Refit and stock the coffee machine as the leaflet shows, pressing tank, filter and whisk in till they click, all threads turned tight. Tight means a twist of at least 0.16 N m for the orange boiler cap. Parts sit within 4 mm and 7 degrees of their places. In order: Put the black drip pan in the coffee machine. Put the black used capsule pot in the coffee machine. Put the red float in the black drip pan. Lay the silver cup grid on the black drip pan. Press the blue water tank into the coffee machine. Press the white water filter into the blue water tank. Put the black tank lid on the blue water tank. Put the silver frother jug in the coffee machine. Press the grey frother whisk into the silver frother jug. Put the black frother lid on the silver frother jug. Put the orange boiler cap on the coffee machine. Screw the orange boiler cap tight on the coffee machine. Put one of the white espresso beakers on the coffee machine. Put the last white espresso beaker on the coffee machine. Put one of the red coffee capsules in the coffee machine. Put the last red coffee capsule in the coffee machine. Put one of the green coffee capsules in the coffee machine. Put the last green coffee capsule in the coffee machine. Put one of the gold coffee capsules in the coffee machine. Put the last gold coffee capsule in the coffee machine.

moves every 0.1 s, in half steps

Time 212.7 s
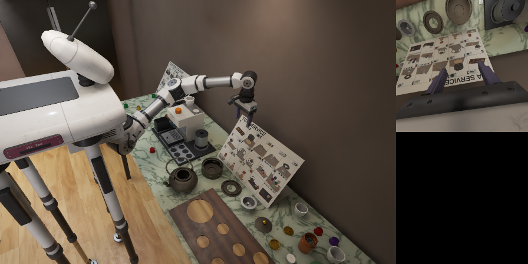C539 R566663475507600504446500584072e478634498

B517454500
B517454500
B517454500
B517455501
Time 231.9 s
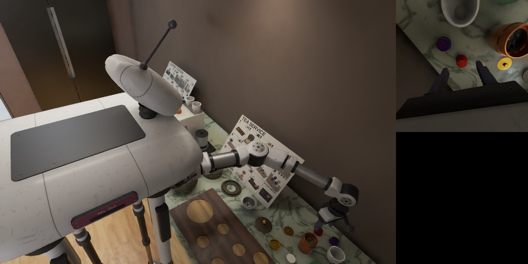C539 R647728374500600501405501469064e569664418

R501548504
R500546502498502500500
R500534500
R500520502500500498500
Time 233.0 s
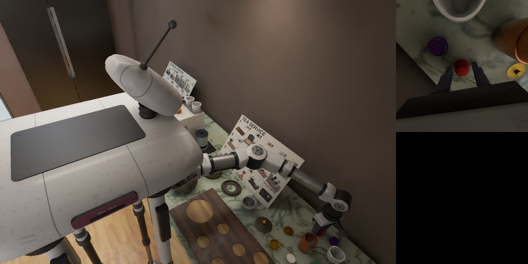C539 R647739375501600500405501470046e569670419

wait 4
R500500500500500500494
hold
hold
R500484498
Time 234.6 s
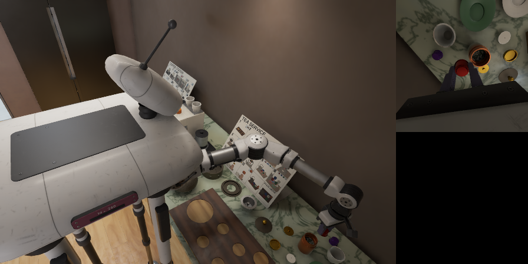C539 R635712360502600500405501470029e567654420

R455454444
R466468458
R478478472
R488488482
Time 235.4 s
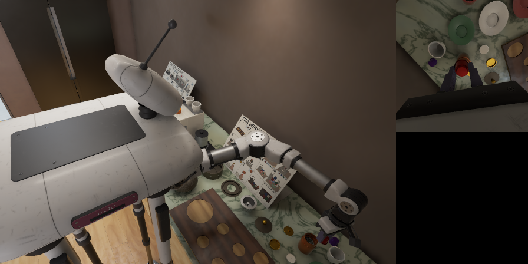C539 R627703349501600500405501470029e567649417

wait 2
B499502500
B499505500
B498507500
B498509500
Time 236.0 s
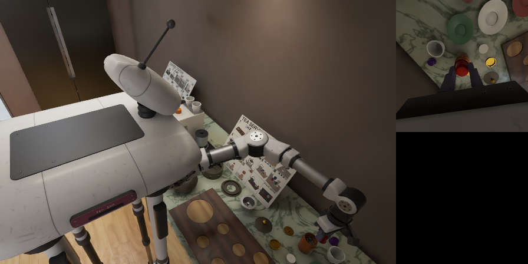C539 R625703350501600500405501470029e566649418

B497512500
B496515500
B495517500
B495519500
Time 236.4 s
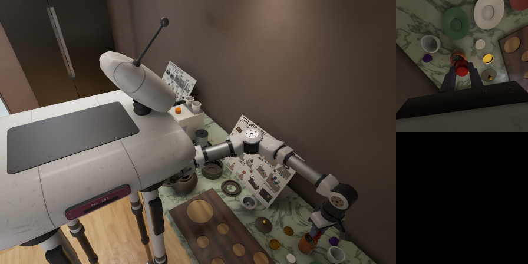C539 R621703354501600500405501470029e561649422

B494521500
B494523500
B493525501
B493527501
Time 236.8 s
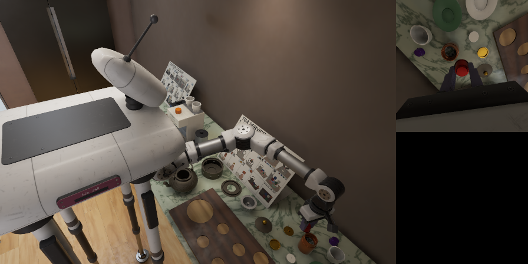C539 R613703361501600500405501470029e553649429

B492529500
B492531500
B491533500
B490534500
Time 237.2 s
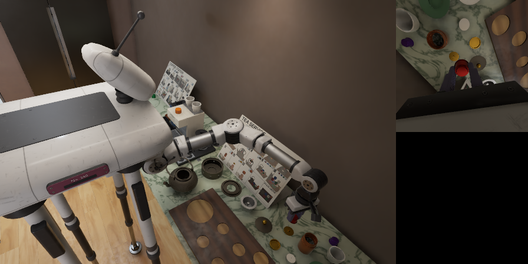C539 R603703370501600500405501470029e543649438

B490536500
B490538500
B490539500
B489540501
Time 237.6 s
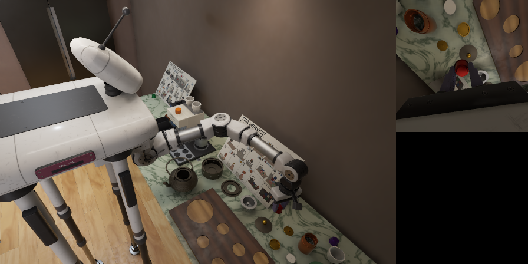C539 R591703381501600500405501470029e531649449

B488542501
B488543500
B488544500
B488545500
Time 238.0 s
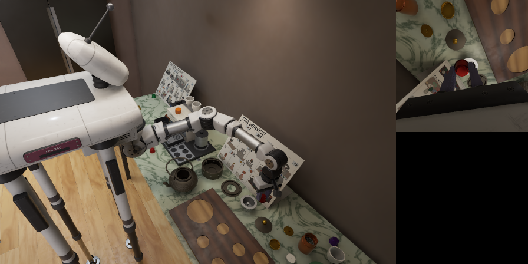C539 R579703392501600500405501470029e517649461

B488545500
B488546500
B487546501
B487547501
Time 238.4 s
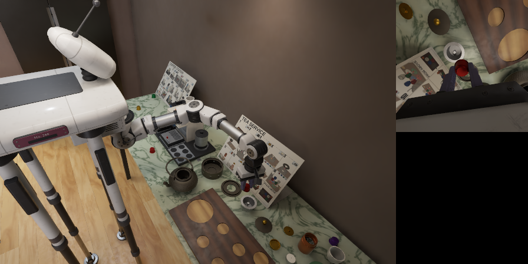C539 R562704407501600500405501470029e501649475

B487547500
B487547500
B487547500
B487547501
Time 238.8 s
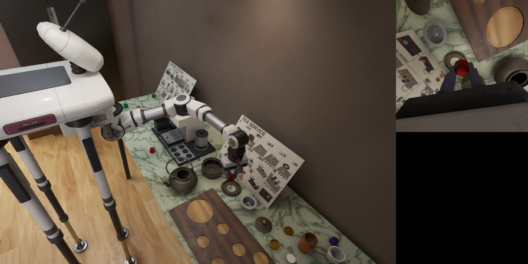C539 R546703421501600500405501469029e486649489

B488547500
B488547500
B488546500
B487545501
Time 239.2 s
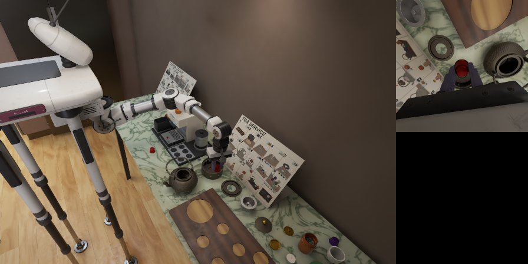C539 R531703435501600500405501469029e470649503

B487545501
B488544500
B489543500
B489542500
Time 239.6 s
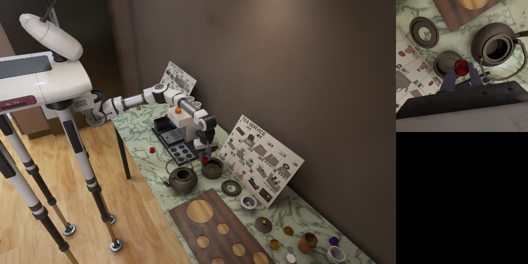C539 R516703448501600500405501469029e456649516

B489541500
B489539500
B489537501
B490536501
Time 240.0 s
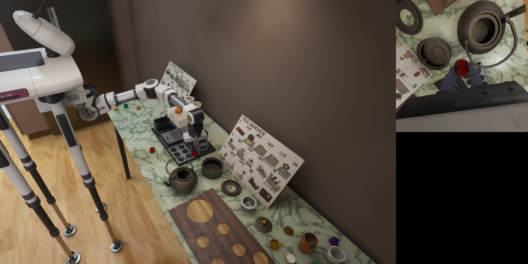C539 R503703460501600500405501469029e442649527

B491535500
B491533500
B492531500
B492529500
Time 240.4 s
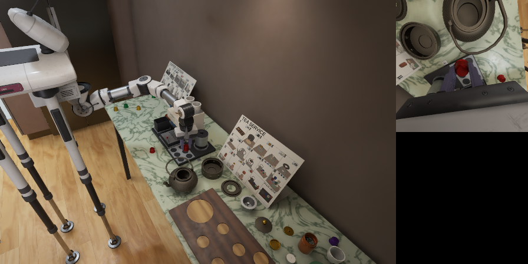C539 R492703470501600500405501469029e431649537

B493528500
B493526500
B494523500
B494521500
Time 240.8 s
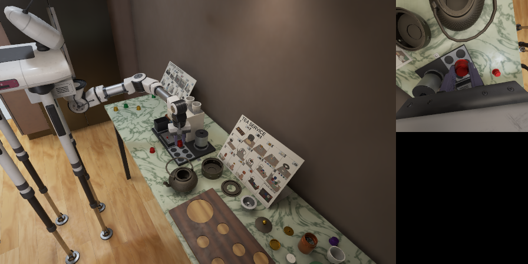C539 R483703477501600499405501469029e423649545

B495519501
B495516500
B496514500
B497512500
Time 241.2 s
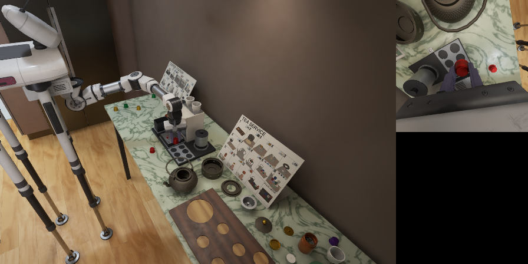C539 R477703482501600499405501469029e417649549

B498510500
B498507500
B498505500
hold
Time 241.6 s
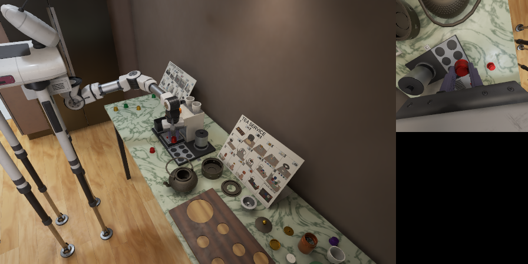C539 R475703484501600500405501469029e414649552

hold
hold
hold
hold
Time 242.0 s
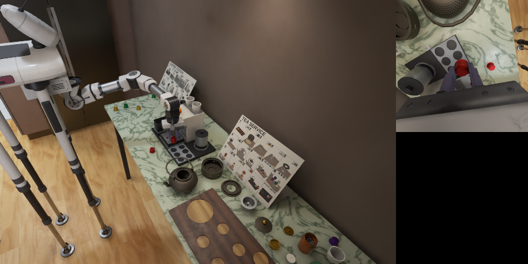C539 R475704484501600500405501469029e414649552

R515512501
R531530502
R551552501
R568568502
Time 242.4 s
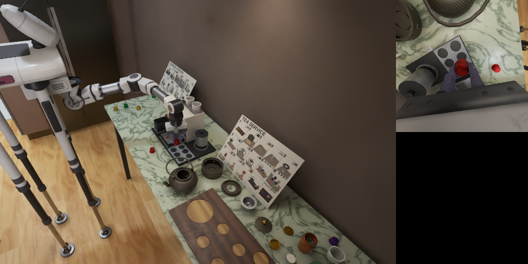C539 R481709485501600499405501469029e416653548

R574580500
R570582501502502500500
R549570502
R529552502
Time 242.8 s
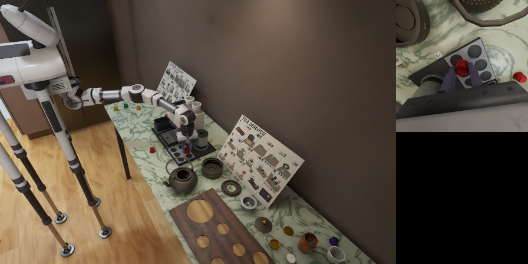C539 R494725485500600500405500470029e420664535

R515532501
R506518501500500498500
R502510500
R500504500
